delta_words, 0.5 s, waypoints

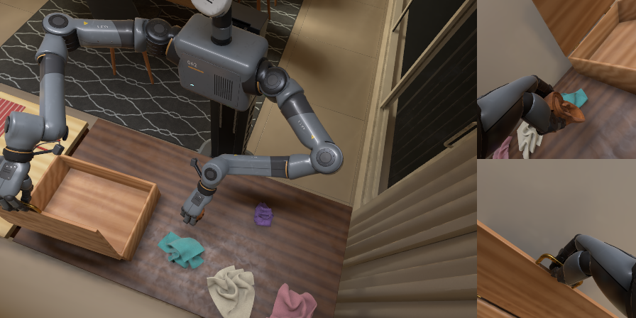R -526 828 255, -9 95 -30, -28 -32 -91, 0, tips 16 43 122, 24 51 124, 6 49 124, -13 46 119. L -85 1068 322, -1 100 -2, 58 2 81, 26, tips 16 -26 124, 25 -68 125, 6 -69 124, -14 -68 121. Base. Camera 2074, 7 89 45, 100 -8 0

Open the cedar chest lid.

R left 14 down 2 near 43 tipnear 4 tipleft 1t505526487i498482492m500493496r500498499 L left 1 down 1 near 1 close 1t500500500i500500500m500500499r500500500 B500500500
